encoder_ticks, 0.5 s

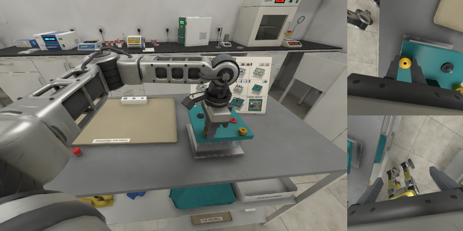R joints 140 57 -101 108 -53 111 -107, 330 -250 360, 0 0 -100, -29 -96 0, 110. L joints 93 31 -89 99 -88 92 -168, 440 97 135, 0 0 -100, 83 55 0, 26. Torso joints 415. Base. Camera 114 43 451, 68 39 -62, 50 -86 0
3644,2692,903,3279,1443,3308,829,110,3103,2399,1036,3178,1052,3093,139,26,415,0,0,2048

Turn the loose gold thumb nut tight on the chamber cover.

3643,2692,902,3279,1443,3307,830,110,3102,2401,1037,3181,1049,3092,819,41,415,0,0,2048
